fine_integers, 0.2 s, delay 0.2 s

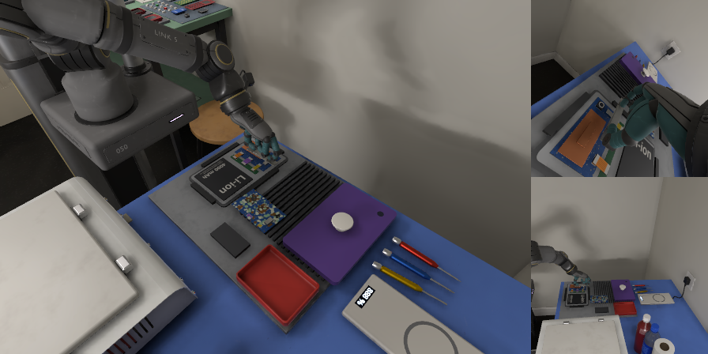R 442 145 37, 1 0 -100, 100 -5 1, 24, tips 14 14 91, 14 63 92, 6 38 53. Base. Camera 807 -229 501, -48 51 -71, 75 67 -3
44234,14528,3704,22765,21576,165,2380,1380,1402,9108,1436,6296,9177,567,3788,5333,0,0,0

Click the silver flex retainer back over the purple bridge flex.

41291,12781,2837,22761,21610,32,852,1438,2292,8898,1545,5402,8870,570,3790,5324,0,0,-6
